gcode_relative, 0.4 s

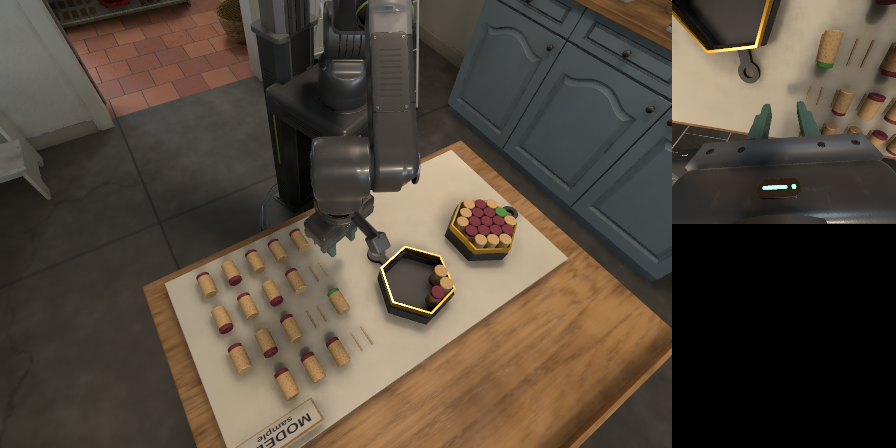R 380 -418 80, -2 12 -99, -13 -98 -12, 36. Base. Camera 565 -695 632, -32 45 -83, 77 63 4

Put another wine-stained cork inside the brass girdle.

G91 G1 X-41.1 Y-20.5 Z-10.0 A-1.3 B14.9 C-5.6 S36.4
